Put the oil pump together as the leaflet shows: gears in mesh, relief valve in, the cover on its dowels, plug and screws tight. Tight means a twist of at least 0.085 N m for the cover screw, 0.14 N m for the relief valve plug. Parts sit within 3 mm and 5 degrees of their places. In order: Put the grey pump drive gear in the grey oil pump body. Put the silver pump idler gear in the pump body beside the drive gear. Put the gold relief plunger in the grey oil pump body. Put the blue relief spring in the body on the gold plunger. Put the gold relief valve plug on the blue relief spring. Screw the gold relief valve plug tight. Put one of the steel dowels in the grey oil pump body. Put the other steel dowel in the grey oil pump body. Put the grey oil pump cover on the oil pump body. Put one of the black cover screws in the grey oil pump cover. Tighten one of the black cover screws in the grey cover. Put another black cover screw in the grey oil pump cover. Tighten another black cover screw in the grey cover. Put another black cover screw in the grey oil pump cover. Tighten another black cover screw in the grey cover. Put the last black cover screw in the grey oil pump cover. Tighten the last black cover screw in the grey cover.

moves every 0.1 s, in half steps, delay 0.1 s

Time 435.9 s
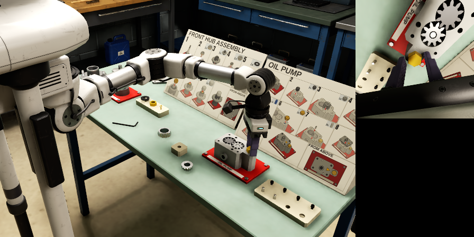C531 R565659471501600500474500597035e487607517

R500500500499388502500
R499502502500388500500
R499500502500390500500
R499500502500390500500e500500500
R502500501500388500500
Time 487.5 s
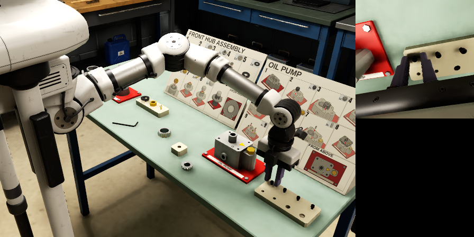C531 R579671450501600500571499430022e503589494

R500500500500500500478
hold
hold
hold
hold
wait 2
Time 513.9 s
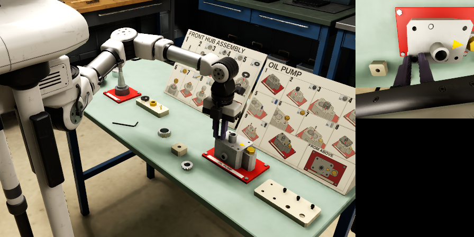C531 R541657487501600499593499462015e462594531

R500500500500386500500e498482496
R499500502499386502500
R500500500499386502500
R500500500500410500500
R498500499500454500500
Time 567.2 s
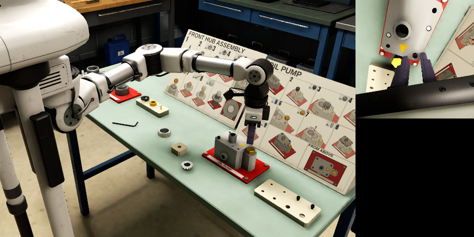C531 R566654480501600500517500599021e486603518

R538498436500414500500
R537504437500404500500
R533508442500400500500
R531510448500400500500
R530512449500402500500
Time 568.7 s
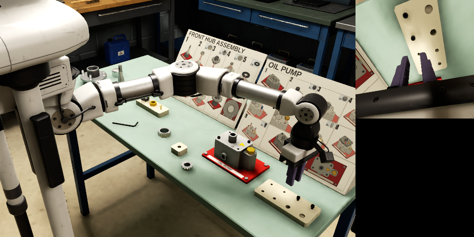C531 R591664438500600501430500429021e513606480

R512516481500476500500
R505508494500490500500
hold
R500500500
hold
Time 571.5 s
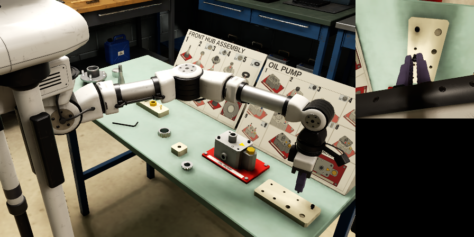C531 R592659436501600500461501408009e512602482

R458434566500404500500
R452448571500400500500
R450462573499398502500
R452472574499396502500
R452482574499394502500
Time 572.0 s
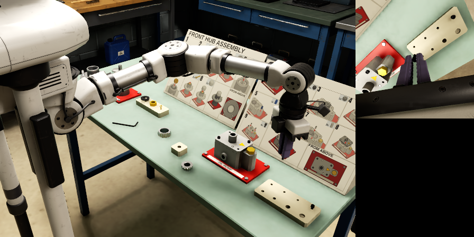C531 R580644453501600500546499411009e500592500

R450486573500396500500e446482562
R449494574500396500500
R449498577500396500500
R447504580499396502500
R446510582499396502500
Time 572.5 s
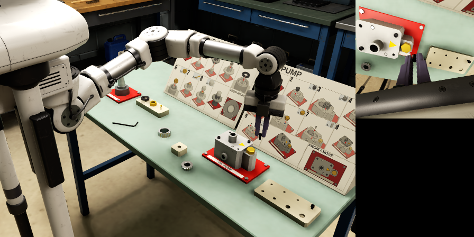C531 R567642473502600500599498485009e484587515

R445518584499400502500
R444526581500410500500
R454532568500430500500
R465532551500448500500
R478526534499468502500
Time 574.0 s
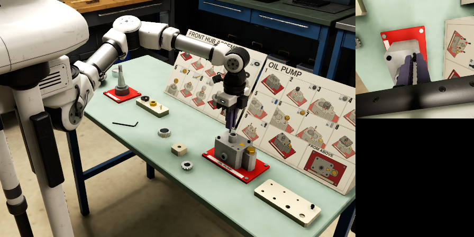C531 R551653496501600500564499576009e466585526

R500508500498498499500
R500506500
R500506500
hold
R500504500
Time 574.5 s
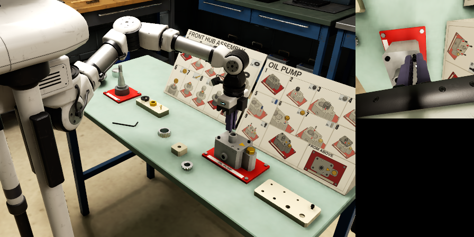C531 R551655496502600500564499577009e466585527

hold
hold
hold
R500504500
R500508500
R501510498
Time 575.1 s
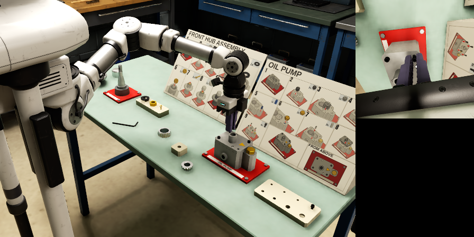C531 R551655496502600500564499577009e466586527

R503508500
hold
R504504501500508500500
R504504501501546498500
R504504501501586498500
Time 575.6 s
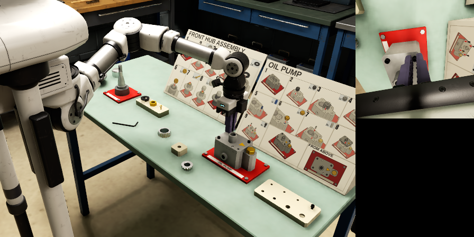C531 R551656496501600500573499568009e466587527

R504504501501610498500
R504504501501616498500e501530508
R504504501501616498500
R504504501500614497500
R504504501500614497500
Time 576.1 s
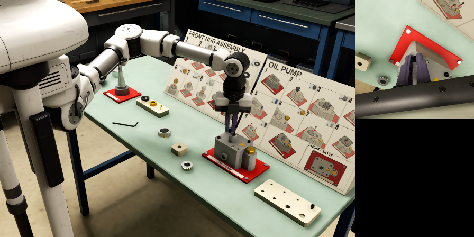C531 R551656496501600500599499485009e467592528

R504504501500616497500
R504504501501616498500
R504502501501616498500
R504502501500616497500
R504502501500616497500
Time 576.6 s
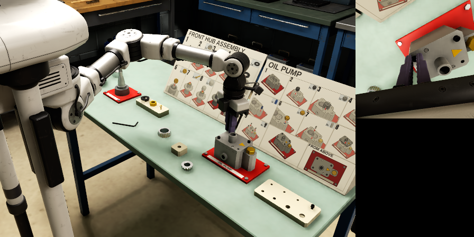C531 R551656496501600500528500404009e467597529

R504502501501616498500
R504502501501616498500
R504502501500616497500
R504502501500616497500
R504502501501614498500
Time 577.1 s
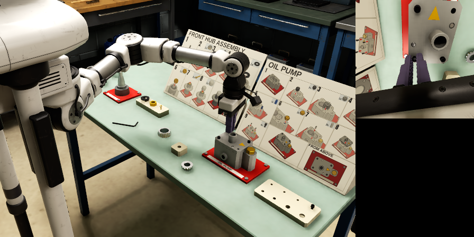C531 R551656496501600499432500427009e467600530

R504502501501614498500e502516501
R504502501501616498500
R504502501500616497500
R504502501500616497500
R504502501501616498500
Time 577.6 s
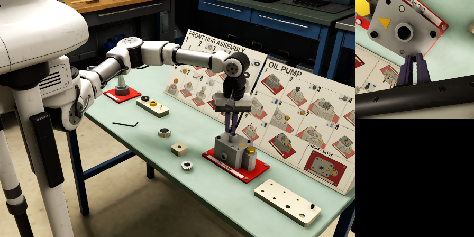C531 R551657496501600499402501520009e467603530

R504502501502616497500
R504502501500616497500
R504502501501616498500
R504502501501616498500
R504500501501616498500
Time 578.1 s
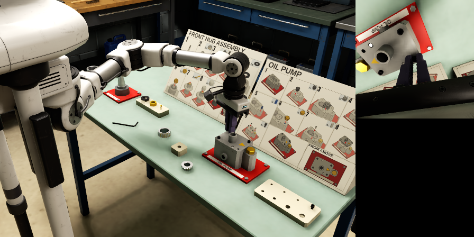C531 R551657496501600500458500591009e467605530

R504500501501608498500e503512500
R504500501500570497500
hold
hold
R504500501501500498500
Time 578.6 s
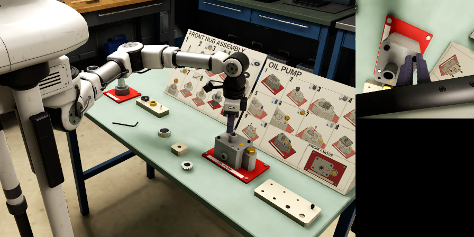C531 R551657496501600500518500598009e467607530

R504500501501500498510
R504500501501500498507
hold
hold
hold
hold
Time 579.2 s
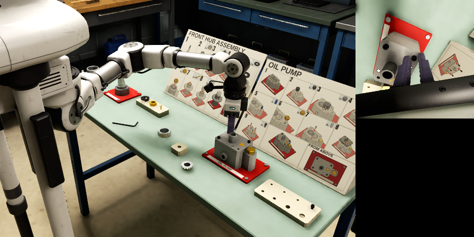C531 R551657496501600500518500598016e468607530

R500500500500492500500
R500500500500454500500
R500500500498414499500
R500500500498392499500
R500500500499386502500
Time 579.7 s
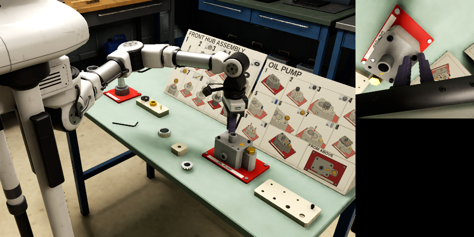C531 R551657496502600500468501595016e467606530

R500500500499384502500
R500500500499386502500
R500500500498386499500e500498500
R500500500498386499500
R500500500498386499500
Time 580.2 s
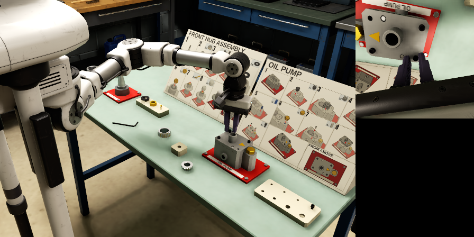C531 R551657496502600500402502521016e467604530

R500500500499386502500
R500500500499384502500
R500500500499384502500
R500500500500386500500
R500500500498386499500
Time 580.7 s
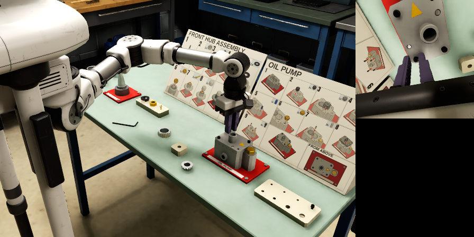C531 R551657496501600500425501434016e467601530

R500500500498386499500
R499500502499386502500e497494500
R500500500499386502500
R501500498500386500500
R500498500500386500500
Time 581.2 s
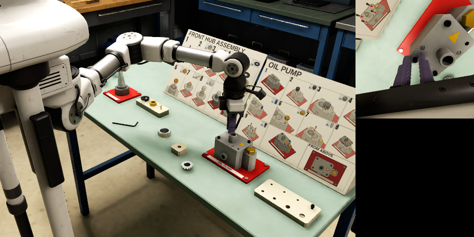C531 R551657496501600500518499402016e467599529

R500498500500386500500
R499500502499386502500
R500502500497386500500
R500500500498384499500
R500500500500384500500
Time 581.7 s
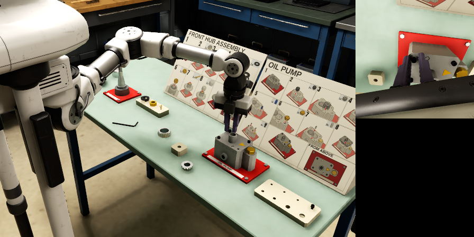C531 R551657496502600500597498475016e466593528

R500500500499386502500
R500498500499386502500e501486496
R500500500499386502500
R500500500500394500500
R500500500500432500500
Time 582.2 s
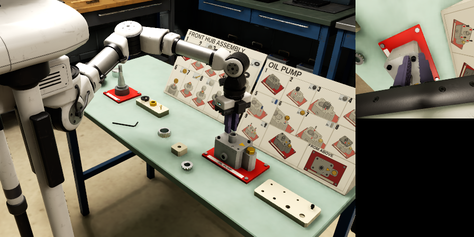C531 R551656496501600500578499562016e467589527

R498500499500472500500
hold
R500500500500500500484
hold
hold
hold
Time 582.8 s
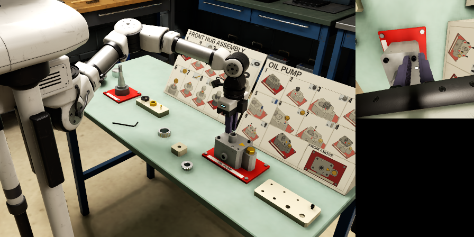C531 R551656496502600500563499577012e466587527

hold
hold
R502500501500508500500
R502500501500546500500
R503500502501588498500
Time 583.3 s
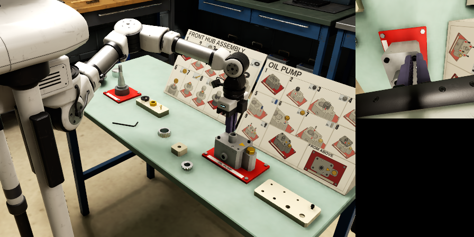C531 R551656496501600500567500574008e467588527

R502500504501610498500
R503500502501616498500
R503500502501616498500
R505500504501616498500
R505500504500616497500
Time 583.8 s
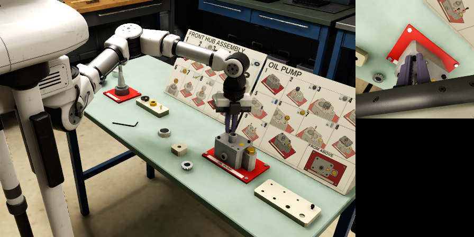C531 R551657496500600500599500485008e467593528

R505500504501616496500
R506500505501616496500
R508500503502614497500e502524504
R508498503502614497500
R508498503501616496500
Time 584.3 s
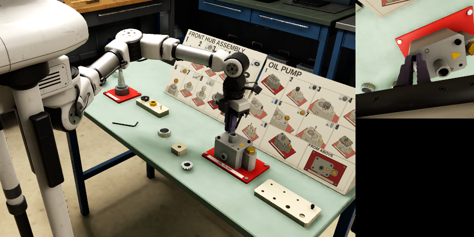C531 R550657496500600500538500408008e467598529

R509498502500616497500
R507498501500616497500
R507498501501616496500
R507498501501616496500
R507498501500616497500
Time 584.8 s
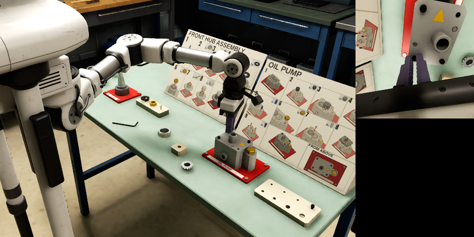C531 R550657496500600500449500414008e467600530

R507498501500616497500
R507498498500616497500
R506498499500616497500
R506498499500616497500
R504498498500616497500
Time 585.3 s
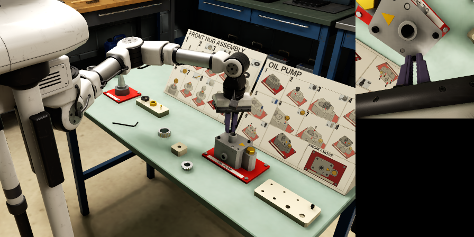C531 R551657496500600500400500500008e467603530

R504498498500616497500
R504498498500616497500
R504498498501616498500e503512500
R503498500501616498500
R503498500501616498500
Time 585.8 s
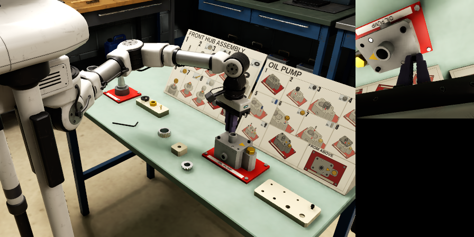C531 R551657496501600500458500591008e468606530

R503498500501608498500
R503498500500570497500
R502498501500528497500
hold
hold
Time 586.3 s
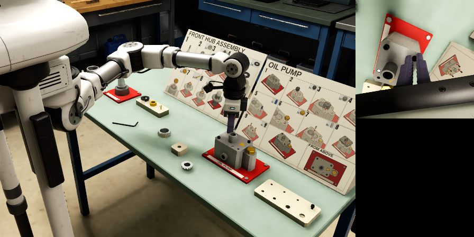C531 R551657496501600500518500598008e467607530

R502498501500500500510
R502498501500500500507
hold
hold
R502500501500494500500
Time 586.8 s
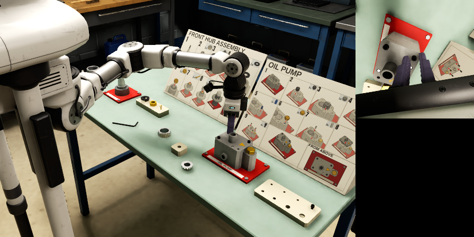C531 R551657496501600500518500598015e467607530

R500500500500454500500
R501502498500412500500
R500500500500390500500
R500500500499388502500e500500500
R500500500497386500500
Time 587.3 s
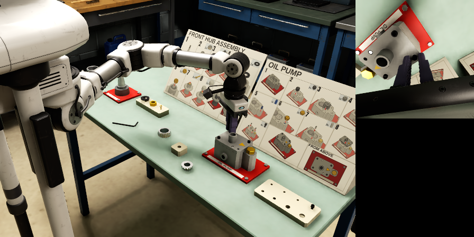C531 R551657496501600500449501586015e467605530

R500500500498386499500
R500500500500386500500
R500500500499386502500
R501500498499386502500
R500500500498384499500
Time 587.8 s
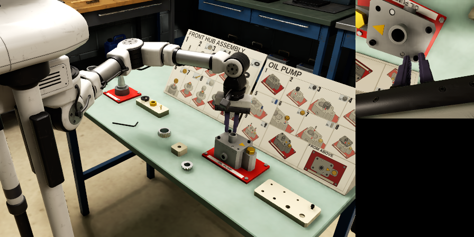C531 R551657496501600500401501511015e467604530

R500500500498384499500
R500500500497386500500
R500500500499386502500
R500500500500386500500e501494498
R500500500500386500500
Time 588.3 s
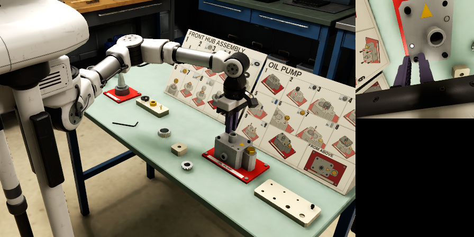C531 R551657496501600500440501420015e467601530

R500500500497386500500
R500500500497386500500
R500500500500386500500
R500500500500386500500
R500500500499386502500
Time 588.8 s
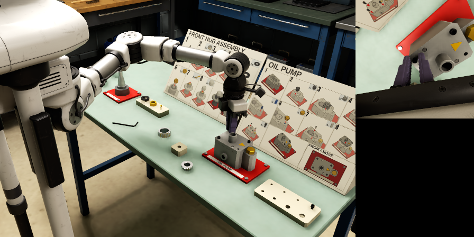C531 R551657496502600500538499407015e467598529

R499500502499386502500
R500500500500386500500
R500500500500386500500e498490499
R500500500499384502500
R500500500497384500500
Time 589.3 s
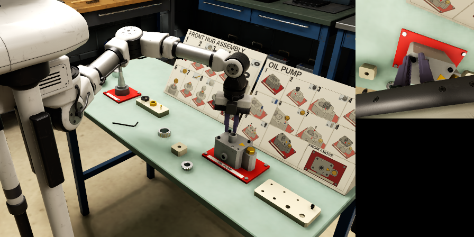C531 R551657496501600500599499485015e467594529

R500500500500386500500
R498500499500386500500
R498500499499394502500
R500500500499432502500
R500500500500474500500
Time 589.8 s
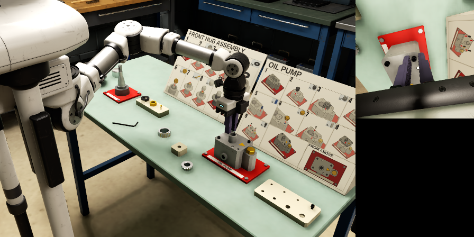C531 R551657496501600500568499574015e467589527

R500500500
R500500500500500500485
hold
R500500500
hold
hold
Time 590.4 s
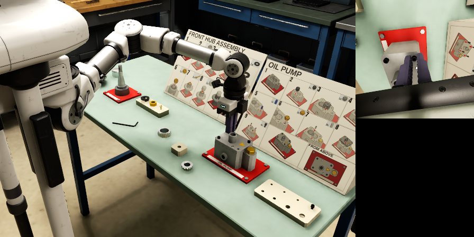C531 R551657496501600500564500577009e467588527

hold
R502500501501508498500
R500500503501546498500
R502500504501588498500
R502500504501610498500
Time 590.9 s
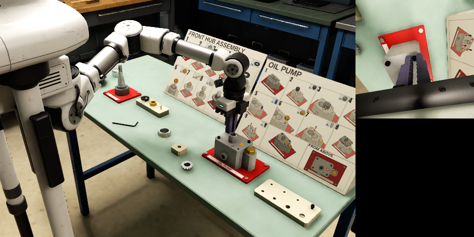C531 R551657496501600500579499561009e467589527

R503500502501614498500
R505500504501614498500
R505500504501614498500
R505500504502616497500
R505500504501616496500e498524506
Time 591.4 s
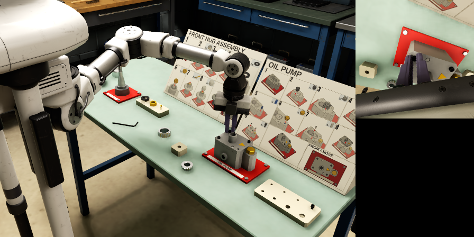C531 R550657496500600500590500456009e467594529

R506500505500616497500
R508500503500616497500
R508500503501614496500
R508500503501614496500
R509500502501616496500
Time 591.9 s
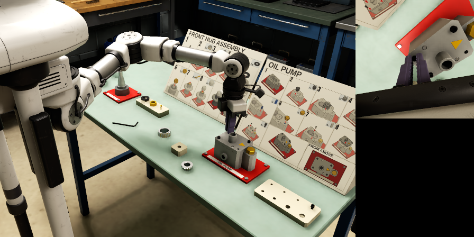C531 R550657496500600499508499400009e467599529

R509500502501616496500
R507500501501616496500
R507500501501616496500
R508500499500616497500
R508500499500616497500
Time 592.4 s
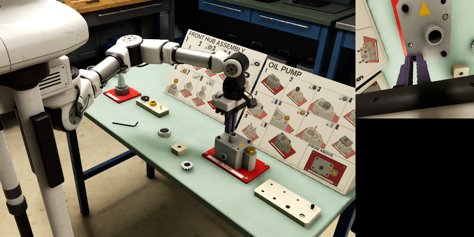C531 R550657496500600500418500442009e467602530

R507500498500616497500
R507500498500614497500
R507500498500614497500
R504500498500616497500
R504500498500616497500e502518501
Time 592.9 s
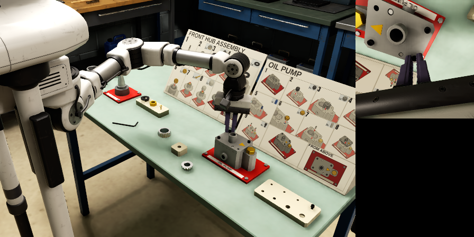C531 R551657496500600500408500540009e467604530

R504500498500616497500
R504500498500616497500
R503500500500616497500
R503500500501616498500
R503500500501608498500
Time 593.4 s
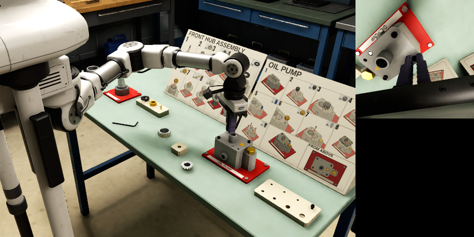C531 R551657496501600499477501597009e467606530

R503500500501570498500
hold
hold
hold
R502500501501502498510
R502500501501502498507
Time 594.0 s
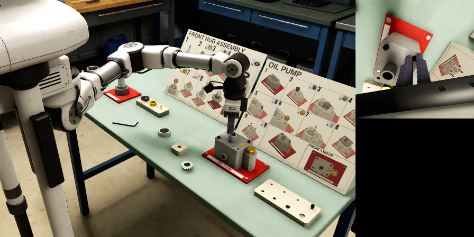C531 R551657496501600500518500598009e468607530

hold
hold
R500498500500474500500
R500498500498430499500
R500500500497398500500
